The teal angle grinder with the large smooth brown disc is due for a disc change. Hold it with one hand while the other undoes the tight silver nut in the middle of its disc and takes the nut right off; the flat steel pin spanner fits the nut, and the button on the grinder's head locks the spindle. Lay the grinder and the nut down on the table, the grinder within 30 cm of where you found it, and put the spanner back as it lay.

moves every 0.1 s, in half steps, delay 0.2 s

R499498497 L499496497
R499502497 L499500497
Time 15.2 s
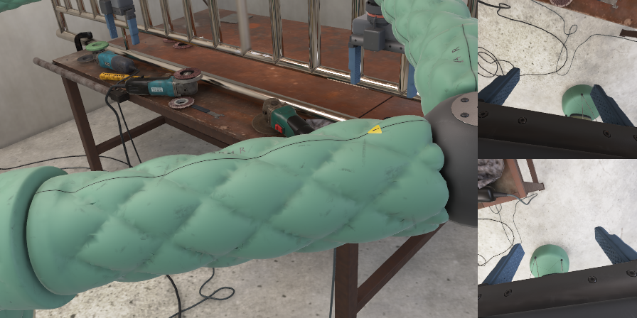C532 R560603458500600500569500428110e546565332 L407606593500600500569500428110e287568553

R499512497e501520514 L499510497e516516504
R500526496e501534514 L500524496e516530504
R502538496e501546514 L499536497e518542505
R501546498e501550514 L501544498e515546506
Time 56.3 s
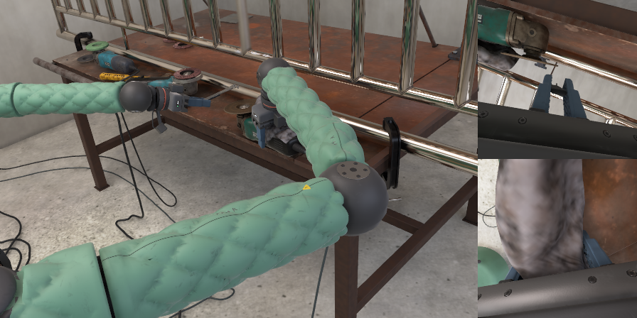C532 R508670536494597524589495544064e532621398 L464651572582541539452513587018e293621555

L503492490
L501494494
L499496497500500500500
hold
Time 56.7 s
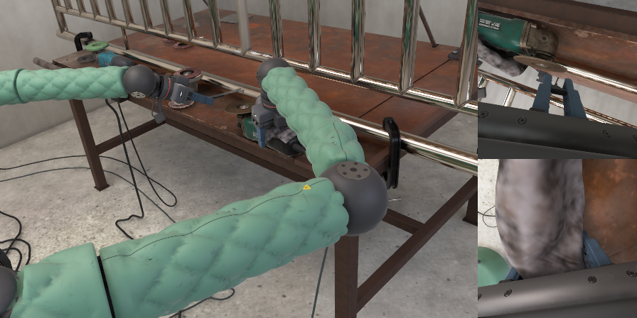C532 R508670536494597524589495544064e532621398 L466650569580551533454514588018e296618555

hold
L501496489500498500500
L504498480500496500500
L506500467502492501500
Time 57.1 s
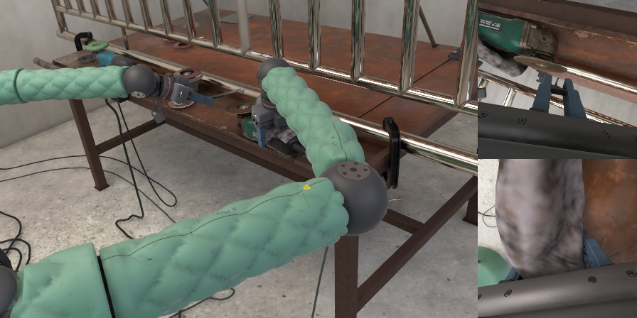C532 R508670536494597524589495544064e532621398 L466650569579551533454514588018e296618556

L507502456502488501500
L509506453502488501500
L509510457501488503500
R502492496 L506512467
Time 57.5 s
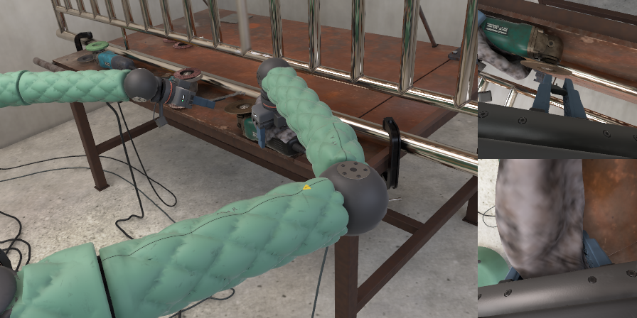C532 R508670536494597524589495544064e532621398 L467651561577551539448513584018e301621557

L505510478500496500500
L501508489
L500506496
hold
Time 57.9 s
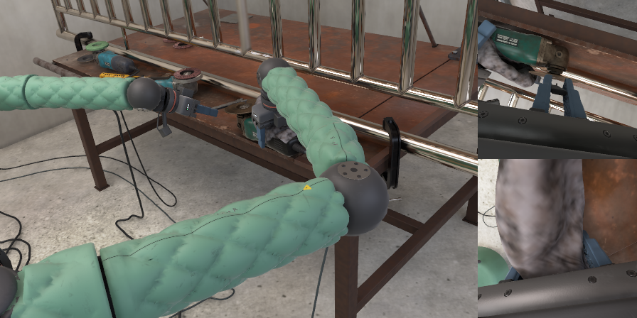C532 R508670536494597524590495544064e532621398 L469654556574552543444513582018e304623557

hold
hold
L497498496
L496502498502500501500
L498504499
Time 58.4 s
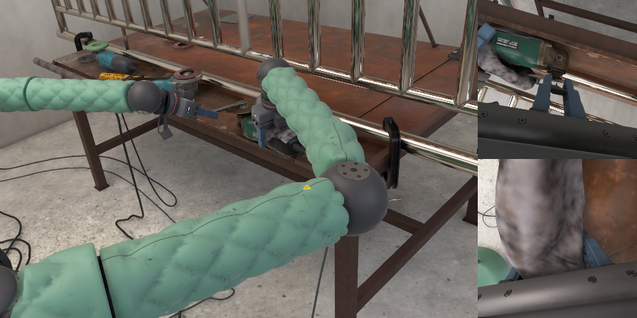C532 R508670536494597524590495544064e532621398 L469655556574552543444513582018e304623557

L498504499502502501500
L499502497
L501500498
hold
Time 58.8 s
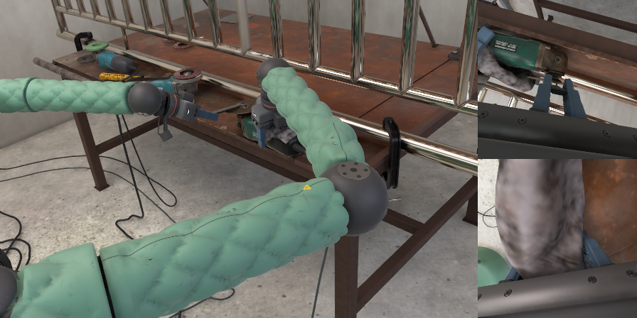C532 R508670536494597524590495544064e532621398 L468656556574551543445512582018e303624557

L503500499
hold
L503500499
hold
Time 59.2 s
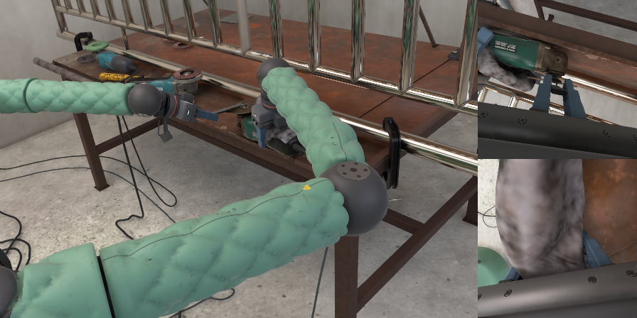C532 R508670536493597524590495544064e532621398 L469656556575551543445512582018e304624557

L502502496
Le512498502
L500500496498500504500
L498500495
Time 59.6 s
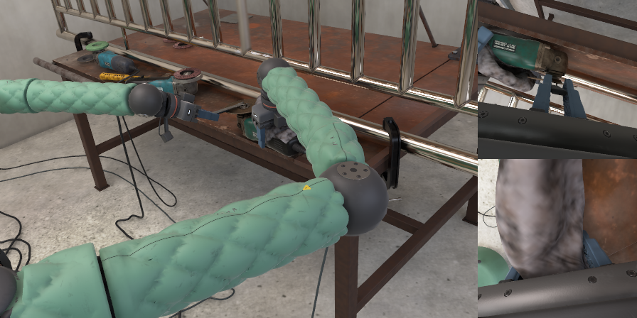C532 R508670536493597524590495544064e532621398 L469657556575550543444512582018e304624557

hold
L498500495
L497500494
L497500496
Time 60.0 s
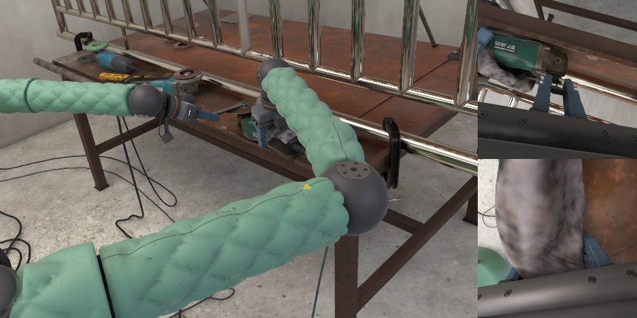C532 R508670536494597524590495544064e532620398 L469657556574551543444512582018e304623557

hold
L502498496499498502500
L503500495498494504500
L506500489498490504500
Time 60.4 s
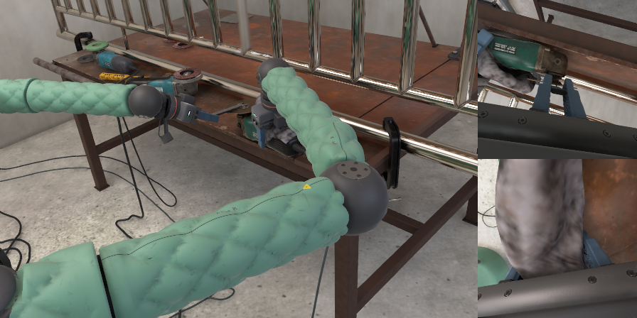C532 R508670536494597524589495544064e532620398 L469657556574551543444512582018e304624557

L508498489496488503500
L509498487496486503500
L510496485496484503500
L513496484498480504500
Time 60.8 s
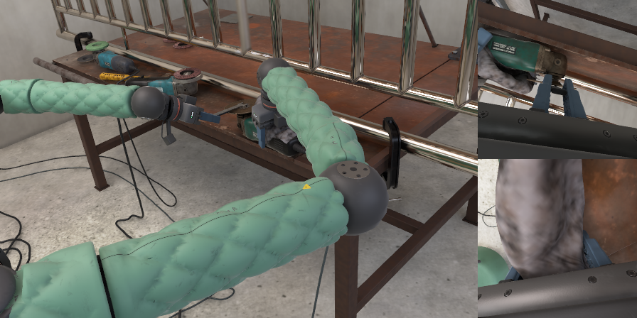C532 R509670536493597524589495545064e532621398 L470658555571552548439512578018e309624558

L513494484498480504500
L516494483498478504500
L518494483496474503500
L521494482496472503500
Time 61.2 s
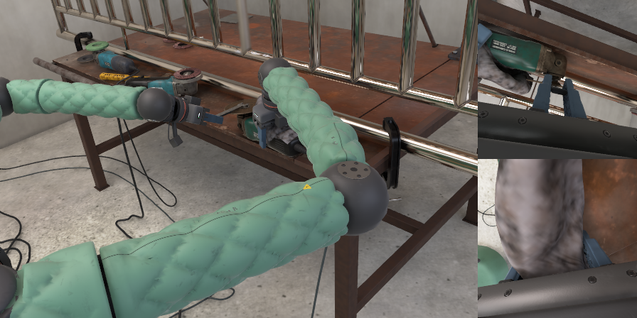C532 R509670536493597523589495545064e532621398 L472657552563554556429511570019e318625559

L520494483498472504500
L521494486498472504500e580502499
L521494486498474504500e576502497
L521494486498474504500e578506494
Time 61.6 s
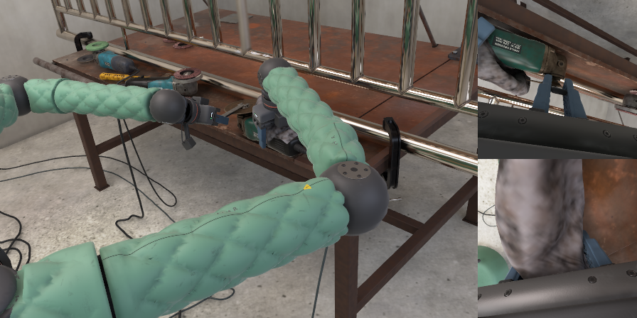C532 R509670536493597524589495545064e532621398 L476657549550556566417511554018e333625559

L522494489499474502500e574508492
L516494491497480501500e561506492
L511494492497488501500
L505496496500492500500
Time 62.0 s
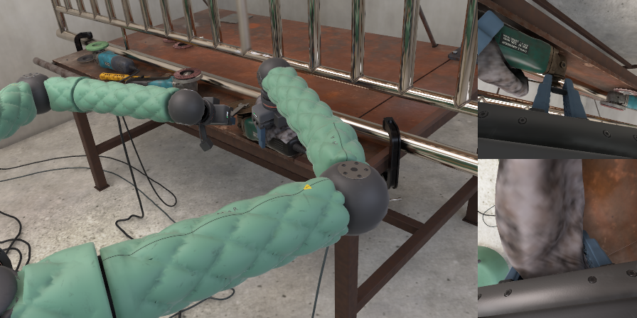C532 R508670536493597524590495544064e532620398 L480656547536558574408509537018e346625558

hold
hold
hold
L498494499500500500500
